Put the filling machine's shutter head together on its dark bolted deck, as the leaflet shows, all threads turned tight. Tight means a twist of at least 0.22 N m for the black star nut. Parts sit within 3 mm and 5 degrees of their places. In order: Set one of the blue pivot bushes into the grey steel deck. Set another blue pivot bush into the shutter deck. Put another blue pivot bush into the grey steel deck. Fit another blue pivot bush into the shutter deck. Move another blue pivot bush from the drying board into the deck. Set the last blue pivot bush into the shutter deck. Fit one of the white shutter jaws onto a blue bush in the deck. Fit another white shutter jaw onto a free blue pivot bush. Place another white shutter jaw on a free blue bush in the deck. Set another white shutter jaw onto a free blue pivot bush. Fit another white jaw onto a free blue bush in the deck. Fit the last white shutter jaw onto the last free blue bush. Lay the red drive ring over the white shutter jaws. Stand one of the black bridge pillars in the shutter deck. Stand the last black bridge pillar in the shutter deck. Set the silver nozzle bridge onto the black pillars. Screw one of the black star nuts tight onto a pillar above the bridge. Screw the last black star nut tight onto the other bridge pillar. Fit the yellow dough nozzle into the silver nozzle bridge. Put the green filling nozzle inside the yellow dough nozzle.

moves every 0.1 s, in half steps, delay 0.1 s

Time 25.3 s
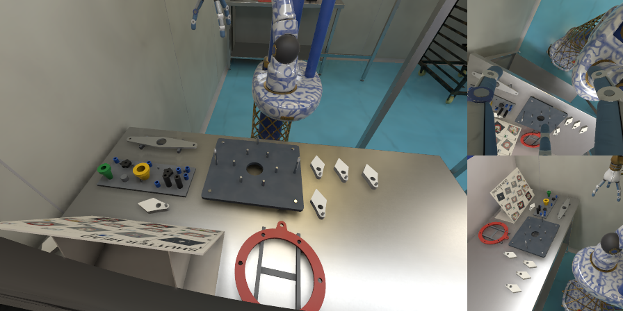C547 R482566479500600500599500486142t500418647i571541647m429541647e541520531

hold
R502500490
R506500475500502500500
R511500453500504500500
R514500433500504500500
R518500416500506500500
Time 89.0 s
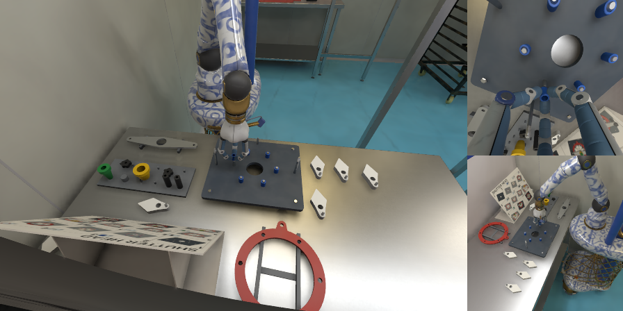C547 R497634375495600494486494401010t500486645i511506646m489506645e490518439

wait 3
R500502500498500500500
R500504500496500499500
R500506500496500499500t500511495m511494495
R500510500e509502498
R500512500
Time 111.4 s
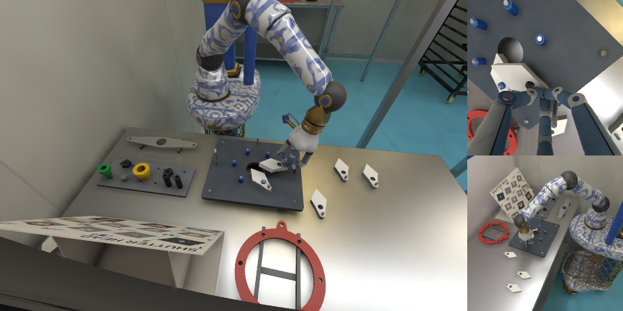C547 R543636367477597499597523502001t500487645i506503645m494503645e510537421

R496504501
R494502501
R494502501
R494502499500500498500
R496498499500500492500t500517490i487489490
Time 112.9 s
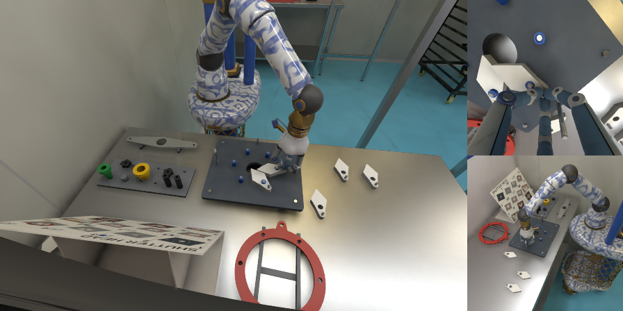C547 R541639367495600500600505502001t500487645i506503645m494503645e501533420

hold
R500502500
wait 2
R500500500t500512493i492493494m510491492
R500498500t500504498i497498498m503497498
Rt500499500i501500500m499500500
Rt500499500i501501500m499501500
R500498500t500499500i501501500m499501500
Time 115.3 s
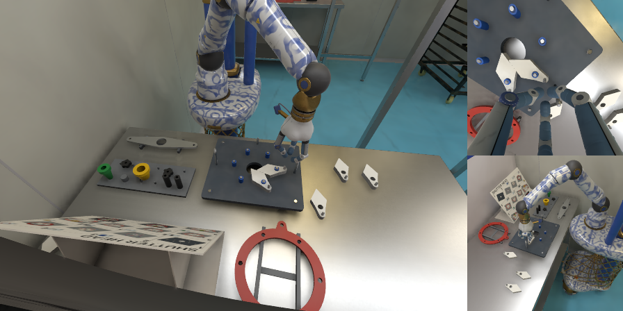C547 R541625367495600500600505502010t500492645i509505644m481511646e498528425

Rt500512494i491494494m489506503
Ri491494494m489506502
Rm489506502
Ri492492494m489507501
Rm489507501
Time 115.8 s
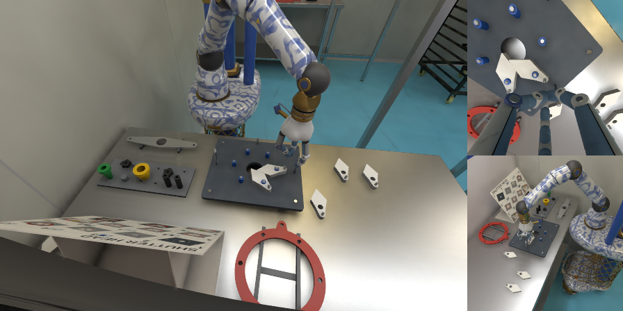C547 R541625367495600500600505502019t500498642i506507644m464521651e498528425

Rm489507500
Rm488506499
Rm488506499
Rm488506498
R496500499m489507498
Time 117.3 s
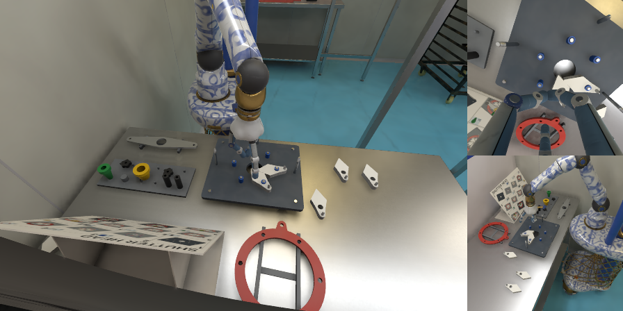C547 R502622364495600497598505480046t500498642i506507644m429541647e483520432

R381502488498520501500
R381504490498520501500
R379504490498520501500
R380504488498520501500
R380506488498520501500
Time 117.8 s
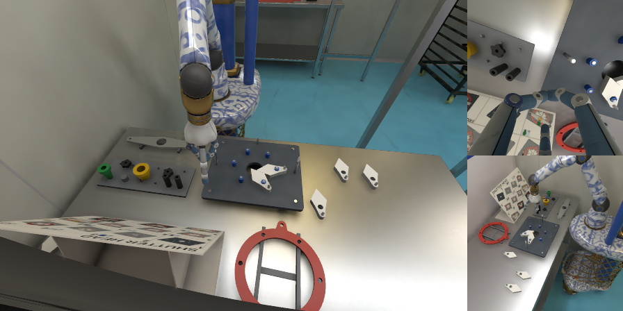C547 R470623361494600496593504462046t500498642i506507644m429541647e473519433

R380508488498520501500
R381512488496522501500
R382514486496524501500
R382516486496526501500
R382518486496528501500
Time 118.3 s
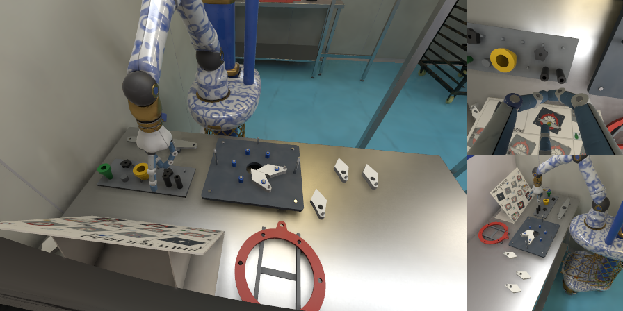C547 R439626358493600495583503444046t500498642i506507644m429541647e463522430

R382520484494528501500e461532472
R382520484494528501500
R382520484494526501500
R382520484496526501500
R383524481494526501500
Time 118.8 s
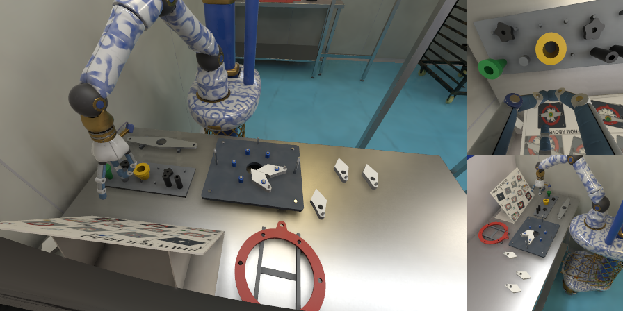C547 R408631354492599493567500426046t500498642i506507644m429541647e450531423

R389528474493524503500
R400536454493520504500
R419544435493514504500
R444546433493506504500
R467540441495502505500
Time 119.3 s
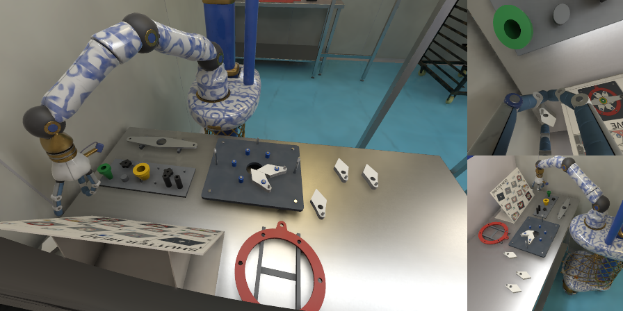C547 R382640343489599490553498415046t500498642i506507644m429541647e436551413

R482530453495500505500
R488522464495500505500
R494514480
R498510491
R501506496
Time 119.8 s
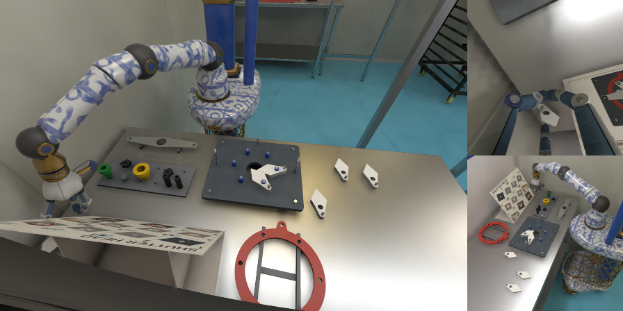C547 R377647334486598488552497415046t500498642i506507644m429541647e432568407

hold
hold
hold
R500512502504496493500
R497522503508494485500
R497524505
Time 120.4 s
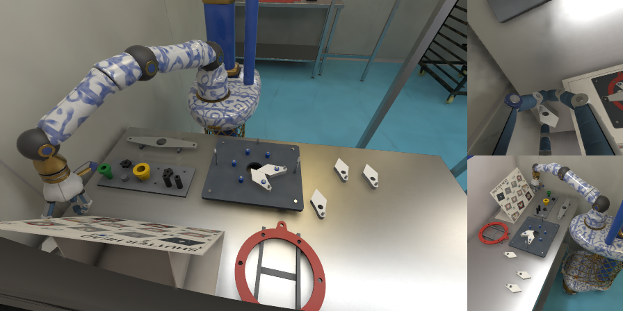C547 R378648334488599488553496415046t500498642i506507644m429541647e431571407

R499518504501498496500
R502510500
R500508500
R500506500
Rm501499501
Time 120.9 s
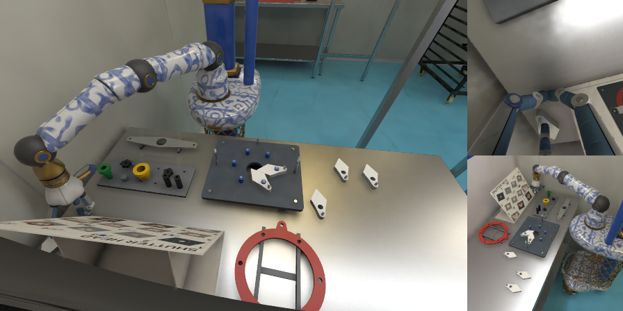C547 R377652335493599490555496417047t500498642i506507644m428542646e429578406

R501502502502504499500m503498501
R505500505503508497500m505497502
R510498511503510495500
R514496518506514493500m507495503
R519496523509520490500m507494503
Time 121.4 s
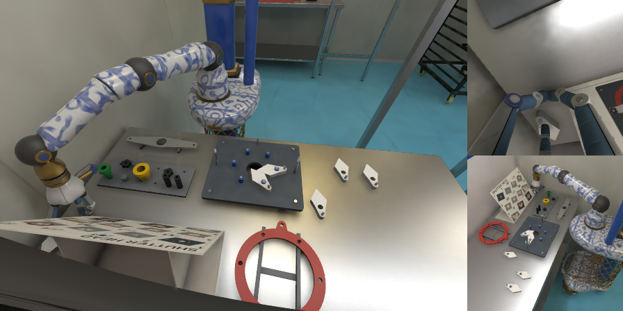C547 R378652335494599490551495414047t500498642i506507644m428542646e429576407

R523494526509528488500t500507496m508493504
R525490526509530488500m505495503
R525488526509530488500m498501500
R523488524511530488500m493506497
R524490522511530488500m492507496
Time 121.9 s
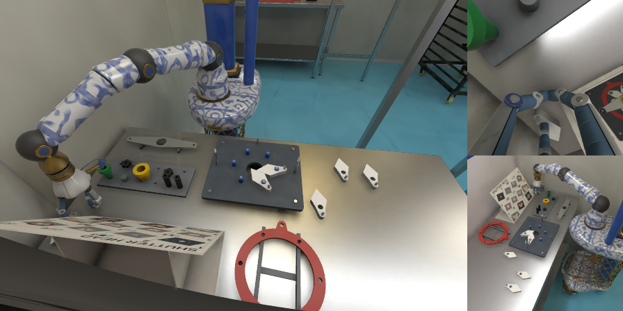C547 R384650342502600497529497404042t500498643i506507644m434537649e430571408

R524490522511530490500m494505496
R524492522510532492500m499501499
R524494520510532494500m502498501
R525494516510532494500m503497502
R525494514510532494500m505495503
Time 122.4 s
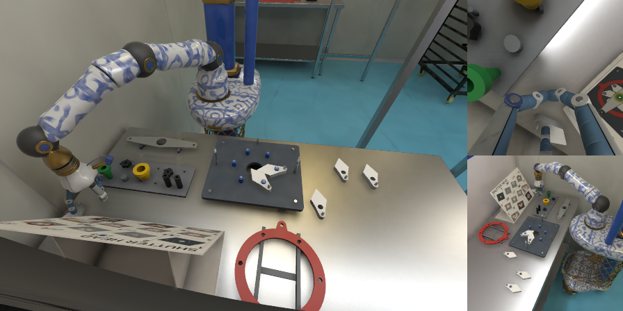C547 R391648348510599504501504400048t500498643i506507644m427543645e432566408

R525494514510530494500m504496502
R530492511508530494500
R537492507508530492500m501500500
R545494500508526492500m499501499
R551496492508520494500m498502499
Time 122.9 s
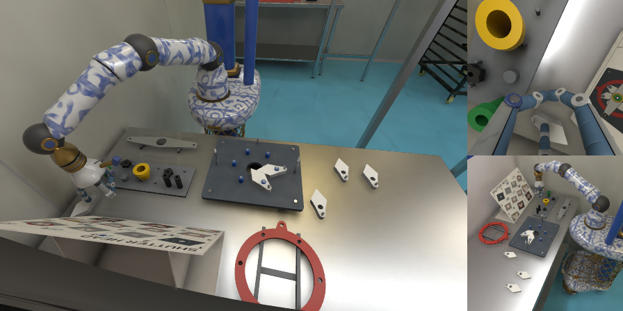C547 R399647351517598508473512404044t500498643i506507644m431539648e434562408

R556496491507514496500
R555496493507512496500
R548496497505510497500
R537498501504508499500
R526500502502506499500
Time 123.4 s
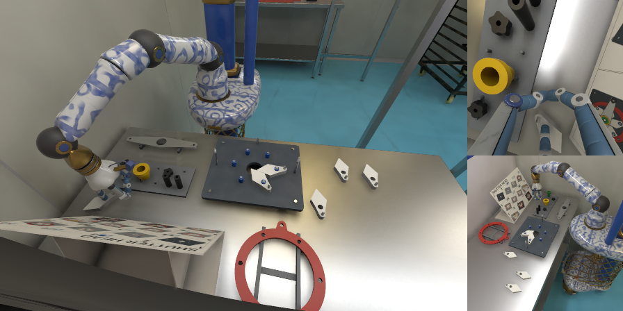C547 R412646349522597511461519410046t500498643i506507644m429541646e440558407

R518498500
R510496500
R504492501
R500484500502500500500
R500474500
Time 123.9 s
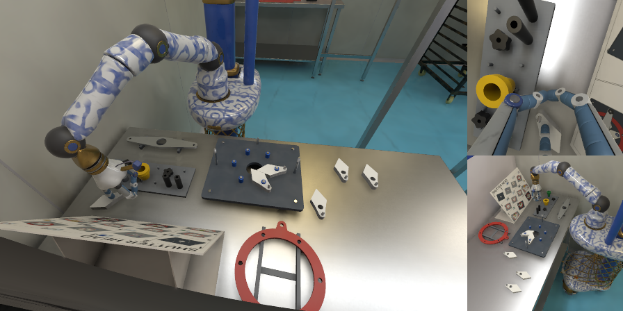C547 R417645349523597511458520411046t500498643i506507644m429541646e442556407

R500468500
R500468502
R498476500
R500486500
R500494500
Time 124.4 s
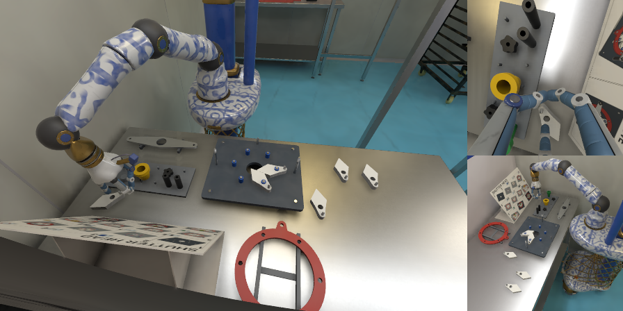C547 R417638349523597512458521412046t500498643i506507644m429541647e443553408

hold
hold
R488498497498498501500t500492501i509501501m526485504
R472498495495494505500t500468504i527512503m539477500
R456502494491490510500t500463504i528513503m530482498
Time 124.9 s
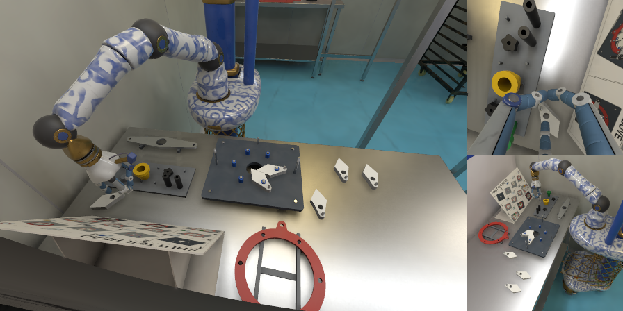C547 R415637349522597511459520411040t500493643i510507644m443533650e443553408

R445504491490488514500
R431508490490486518500t500489500
R421510487487484520500
R425512488488484518500i501500500
R436514491490486516500
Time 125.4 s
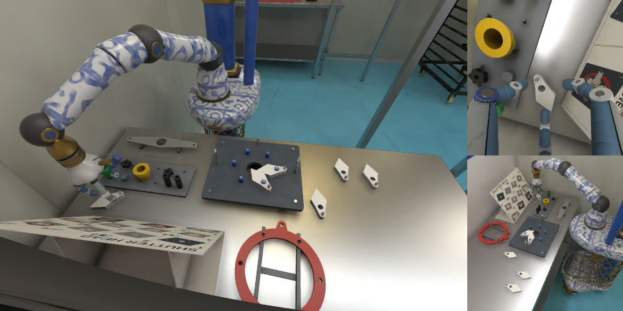C547 R397639346508600504469506405064t500460647i535520647m465520647e439556408

R459518492493492513500
R478522497496496507500
R492518498
R498512500
R500506500
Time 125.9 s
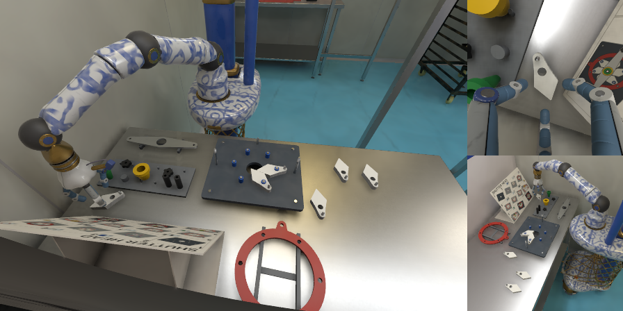C547 R389643345500600500474500403064t500460647i535520647m465520647e436560408

hold
hold
hold
R500516500
R500532500
R500536500
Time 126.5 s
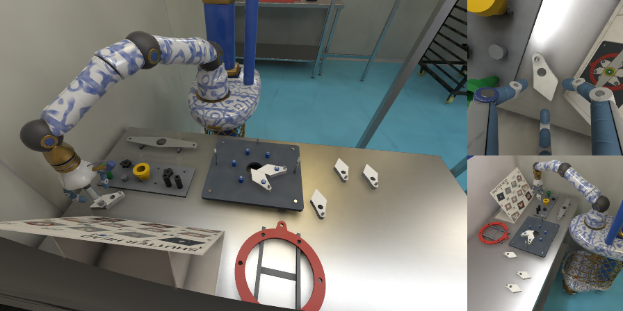C547 R389645345500600500474500403064t500460647i535520647m465520647e436561408

R500528500
R502518500
R502512500
R500506500
hold
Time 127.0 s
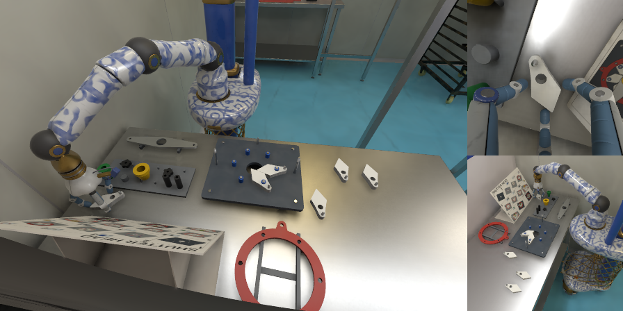C547 R390652345500600500474500403064t500460647i535520647m465520647e435564407

hold
hold
Rt500505500i495498500m504498500
hold
Rt500505500i496498500m505498500
Rt500505500i496497500m504498500
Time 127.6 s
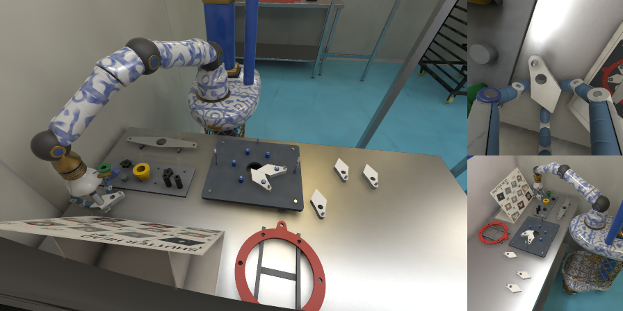C547 R389652345500600500474500403056t500464647i531518647m468518647e435564407

Rt500505500i496497500m504498500
Rt500502499i498498499
Rt500506498i492495497m507496498
Rt500510496i486492494m513493495
R500490500t500512496i484491494m514492494
R502474500
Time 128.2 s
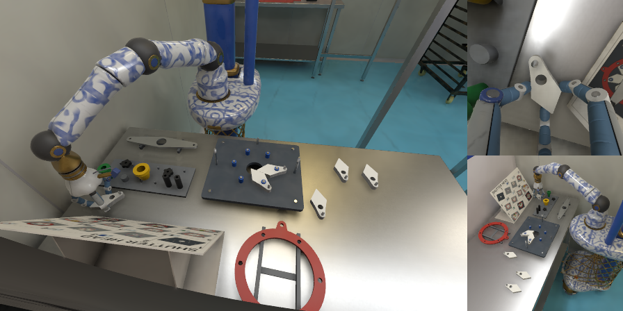C547 R389652345500600500474500403048t500469646i529517646m473515646e435564407

R514456503500498500500t500510497i485490495m512495496
R533444510500496500500m512497496
R558434516498494501500
R581430521498492501500
R599436525498488501500
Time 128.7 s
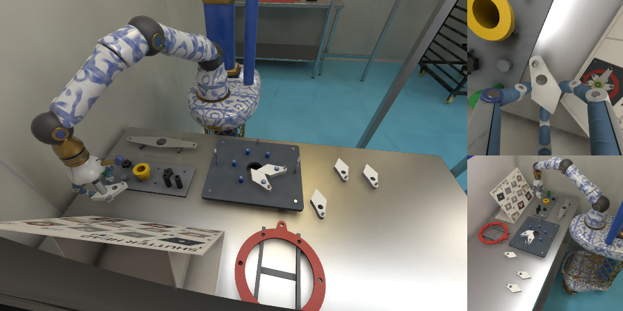C547 R398639347499600499477498403047t500469646i529517646m474514645e440552410

R609450528498488501500i484489494m512497497e573414538
R614460531498488501500
R616464532498488501500
R616466532498486501500i485489494
R616466532497486503500
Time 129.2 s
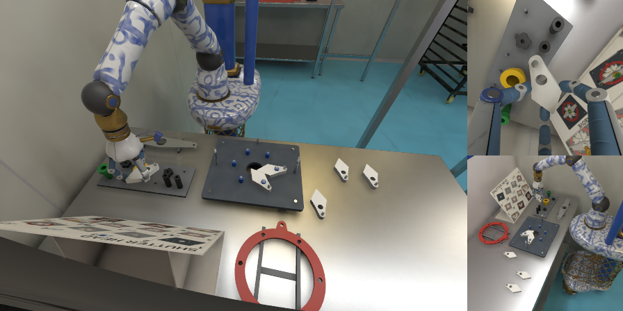C547 R427627354498600495488494401047t500469646i529517646m474514645e459529421

R614466529499486504500
R614466529500488502500
R614468529498488501500
R616468532498488501500
R616472532497486503500m512498497
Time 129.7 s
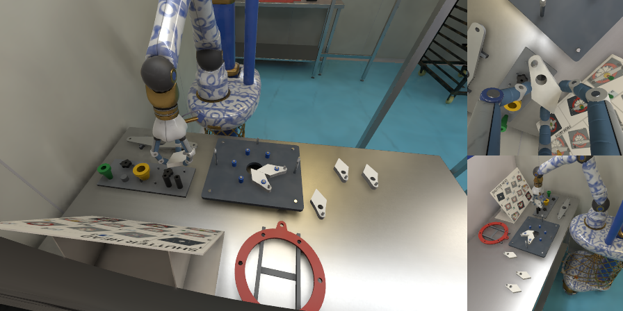C547 R457619362495599491500491400047t500469646i530517646m474515645e472517436

R616482532499486504500
R616498532497488503500
R616512530498488501500
R616524530498488501500
R614532531497486503500
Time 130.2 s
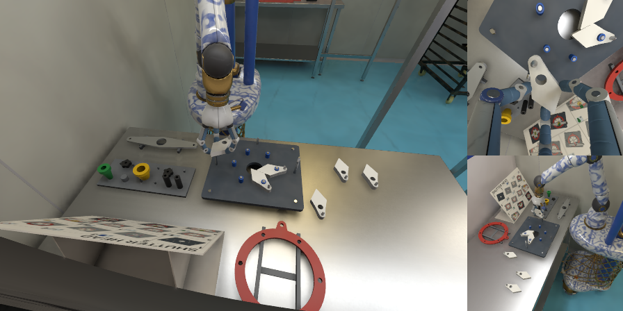C547 R488618370493599487512488401047t500469646i530516646m475515646e481513446

R612536531497486503500
R612538531497488503500
R604538529500490502500
R591534526500490502500
R568530518498492501500
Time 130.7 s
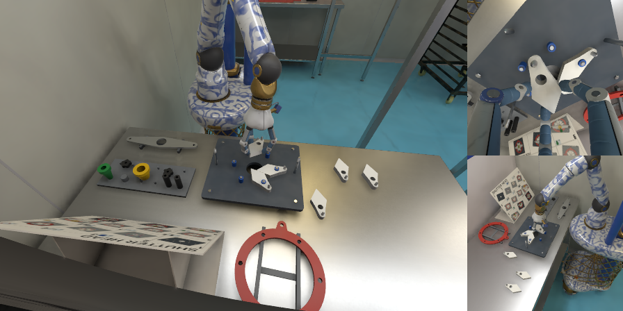C547 R517627377491598485523487404047t500469646i530516646m475515646e491515444

R542530512t501509497m510498497
R521524505500498500500
R508516502
R502510500
hold
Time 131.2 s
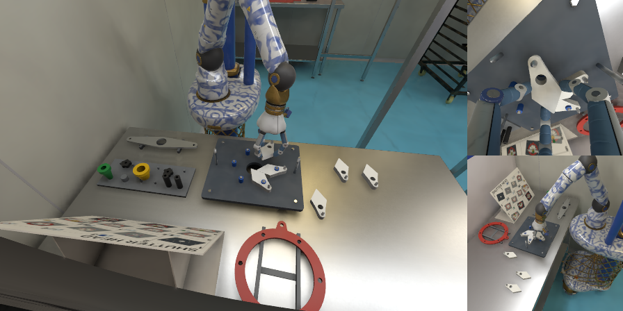C547 R525634379490598484526487404047t500469646i530516646m475515646e498518441

hold
hold
R498502501499500498500
R498506501499504496500
R498510501501506494500
R498512500501504496500
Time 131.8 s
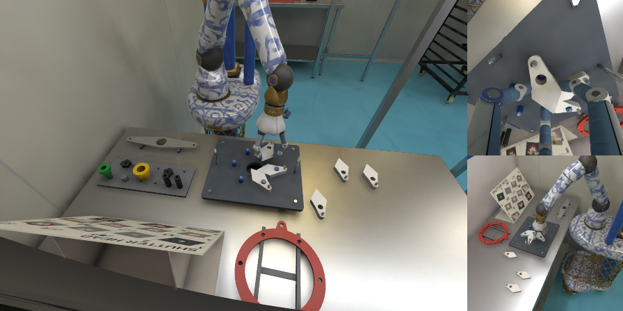C547 R525635379491598483525486404047t500469646i530516646m475515646e498518441

R498512500
R500508502
R500506500
R499506498
R499506496
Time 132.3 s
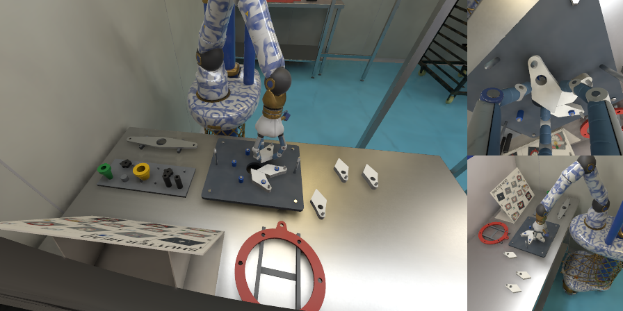C547 R524637380493598484523486404047t500470645i530517646m475515646e498519439

R497506495
R497506495
R500500500500500500500
R500498500
hold
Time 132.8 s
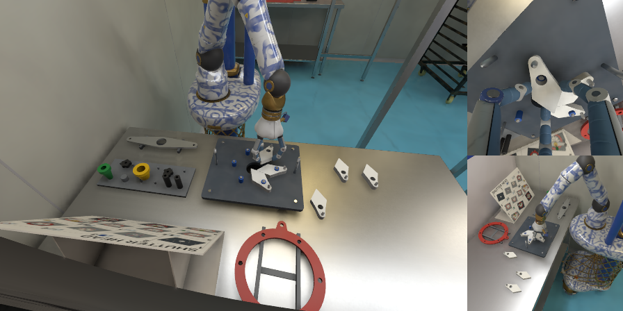C547 R524638379493598484523486404047t500470645i530517646m475516646e498519439

R500498500
hold
hold
R499494498500500502500
R499490498
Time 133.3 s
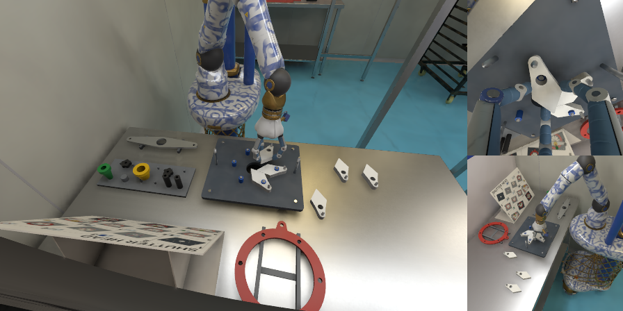C547 R524637379493598484523486404047t500470645i530517646m475516646e498519439

R501488502
R501490506498502500500t501508498i483490494
R501492506
R500494502500500500500
hold
